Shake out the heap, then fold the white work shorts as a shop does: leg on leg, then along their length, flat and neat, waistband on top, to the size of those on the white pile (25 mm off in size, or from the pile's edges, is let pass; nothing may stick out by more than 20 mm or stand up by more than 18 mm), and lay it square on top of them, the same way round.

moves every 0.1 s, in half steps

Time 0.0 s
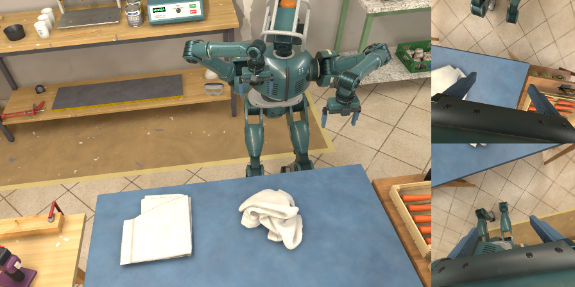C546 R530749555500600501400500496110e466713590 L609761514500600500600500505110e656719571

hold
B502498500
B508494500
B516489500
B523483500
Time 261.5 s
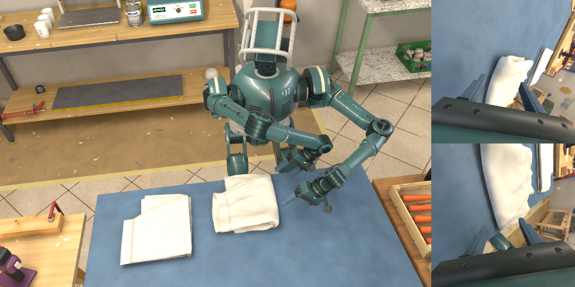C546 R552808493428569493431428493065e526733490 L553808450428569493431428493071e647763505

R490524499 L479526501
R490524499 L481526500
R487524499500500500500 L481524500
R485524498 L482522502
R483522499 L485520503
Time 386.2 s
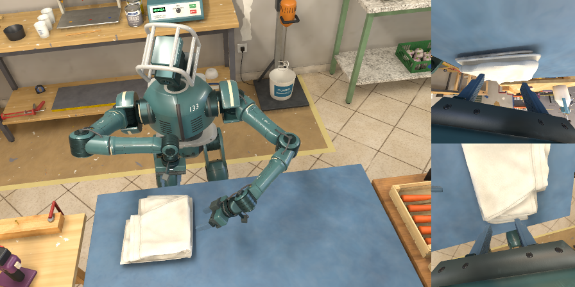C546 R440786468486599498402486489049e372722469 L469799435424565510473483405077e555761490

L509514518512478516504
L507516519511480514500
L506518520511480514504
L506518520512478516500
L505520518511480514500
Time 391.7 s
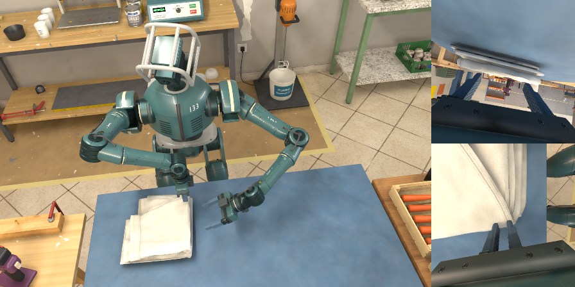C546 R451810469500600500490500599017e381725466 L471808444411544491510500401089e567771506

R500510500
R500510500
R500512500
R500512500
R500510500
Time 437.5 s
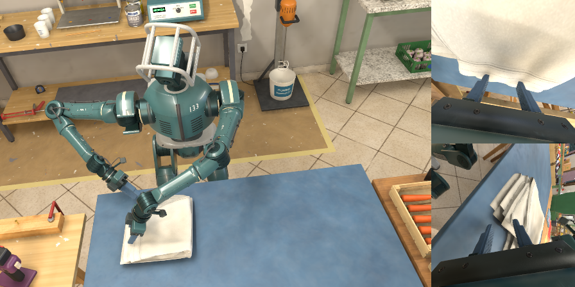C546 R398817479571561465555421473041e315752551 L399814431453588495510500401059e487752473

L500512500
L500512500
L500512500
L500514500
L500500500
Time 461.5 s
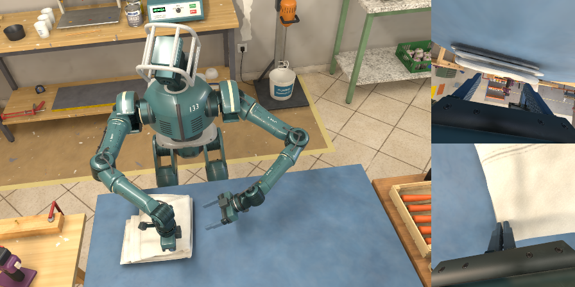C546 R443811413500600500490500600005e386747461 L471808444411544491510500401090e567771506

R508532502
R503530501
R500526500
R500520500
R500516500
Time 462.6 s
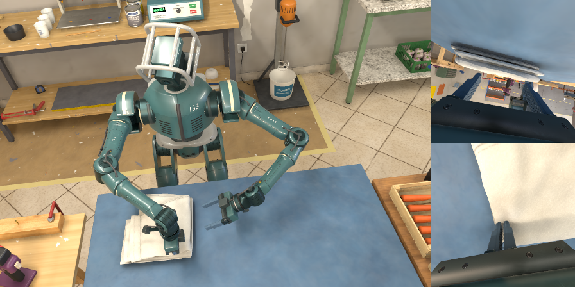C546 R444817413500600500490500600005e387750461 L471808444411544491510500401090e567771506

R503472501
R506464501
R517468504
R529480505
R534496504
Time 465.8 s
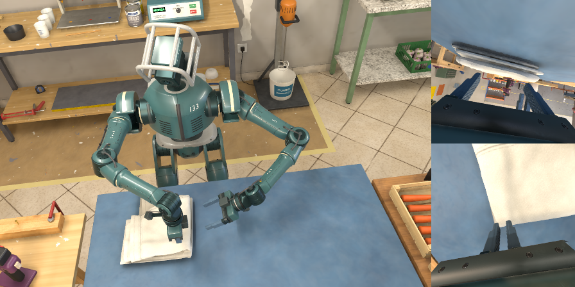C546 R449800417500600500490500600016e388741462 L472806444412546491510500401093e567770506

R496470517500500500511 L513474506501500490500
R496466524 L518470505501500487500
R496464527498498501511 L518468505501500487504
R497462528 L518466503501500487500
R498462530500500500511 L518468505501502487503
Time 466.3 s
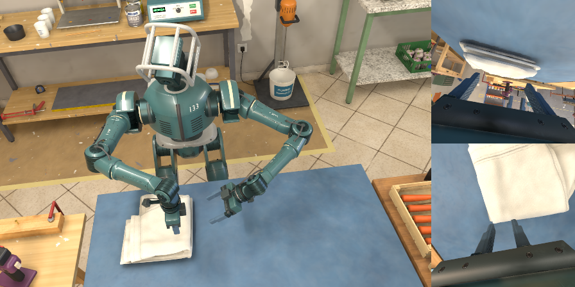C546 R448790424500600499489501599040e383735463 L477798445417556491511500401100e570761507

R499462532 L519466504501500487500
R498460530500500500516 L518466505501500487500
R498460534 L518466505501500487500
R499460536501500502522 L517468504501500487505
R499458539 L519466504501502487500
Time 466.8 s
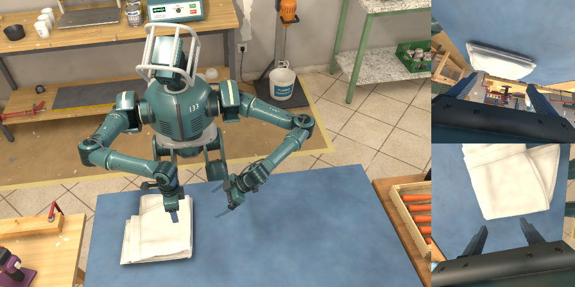C546 R448780432500600499490501599069e379729465 L481789446424564492511500401105e572754508

R500458540502500499522 L519466504501502487500
R501458542 L519466504501500487500
R502456544500500500520 L518466505501500487504
R503458546 L518468505501500487500
R502462544500500500510 L515470505502500489500
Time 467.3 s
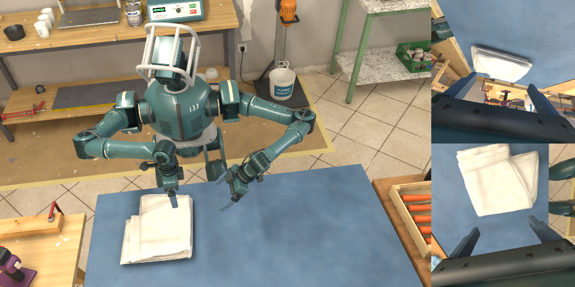C546 R448767445500600499490501599109e376723468 L487779448433574493510500401109e572748509

R502472532e497478509 L511478502502500492500
R501482521e500484507 L506486501501500494500
R501492509e499492503 L503494501
hold
hold
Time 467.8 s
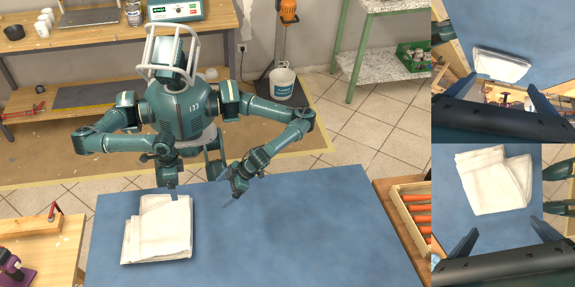C546 R448764449500600499490501599110e376720469 L488776448436576493511500401109e572745508

hold
hold
hold
hold
hold
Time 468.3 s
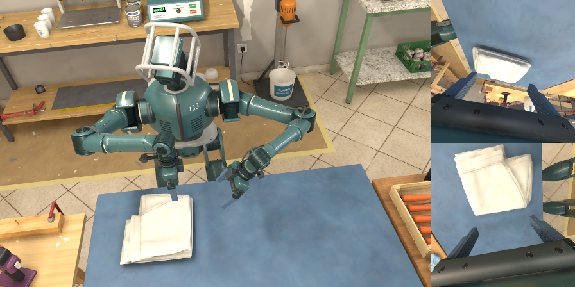C546 R448764449500600500490500599110e376720469 L488777448436576493511500401109e572745508

hold
hold
hold
hold
hold
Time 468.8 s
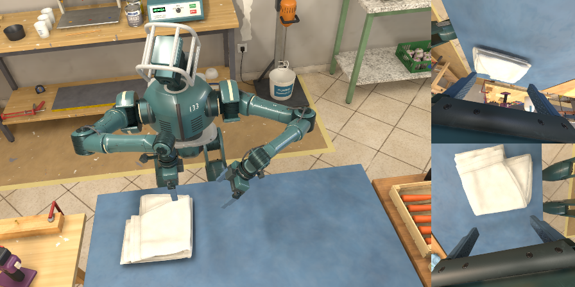C546 R448764449500600500490500599110e376720469 L488777448436576493511500401109e572745508

done
